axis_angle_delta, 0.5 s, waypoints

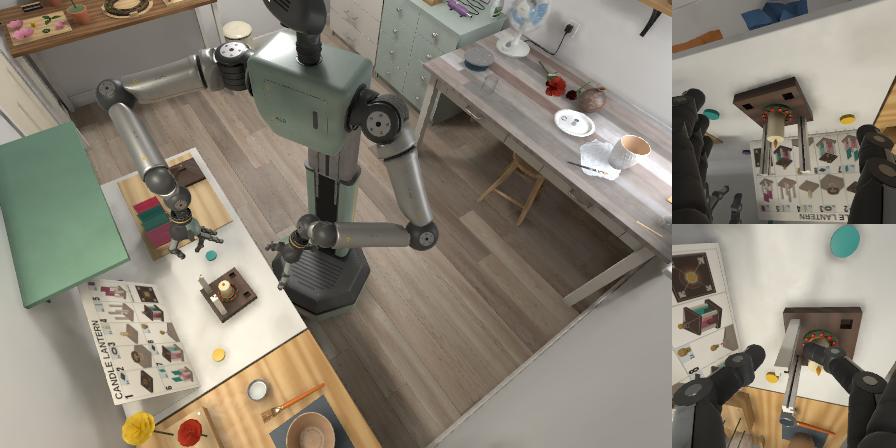R 503 -231 1004, 26 4 -96, -88 41 -22, 33, tips 0 -26 145, 23 103 129, 0 24 147, -23 102 129. L 402 46 970, 35 -37 -86, 76 65 4, 126, tips 0 76 145, 23 -74 147, 0 -74 147, -23 -74 147. Base. Camera 819 434 2105, -49 -21 -84, -44 90 3

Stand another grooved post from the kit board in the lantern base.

right position: -10.9 -15.3 0.1; rotation: -0.93 -0.27 -0.24 8.8; gripper: 3.3; thumb: 0.0 0.0 0.0; index: 0.0 -0.1 0.0; middle: 0.0 0.1 -0.1; ring: 0.0 0.0 0.1
left position: 0.0 0.0 0.0; rotation: 0.94 0.31 0.14 0.1; index: 0.0 0.0 0.0; middle: 0.0 0.0 0.0; ring: 0.0 0.0 0.0
base: 0.0 0.0 0.0
